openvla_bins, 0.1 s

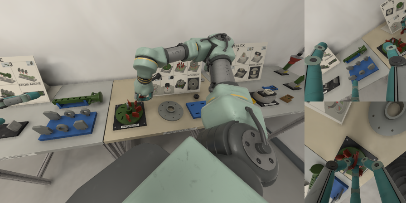R -52 -18 545, -14 49 86, 19 87 -46, 4, tips 0 -12 147, 8 5 145, -7 5 146. L -376 -11 246, -3 -38 92, 100 -2 3, 142, tips 0 82 147, 71 -41 147, -71 -41 147. Base. Head -40 46. Camera 518, 0 -70 -72

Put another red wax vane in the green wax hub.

116 130 123 134 115 98 0 128 128 128 128 128 128 128 128 128 128 128 128 128 128 128 255 128 128 128 128 128 128 128 128 128 128 128 128 128 128
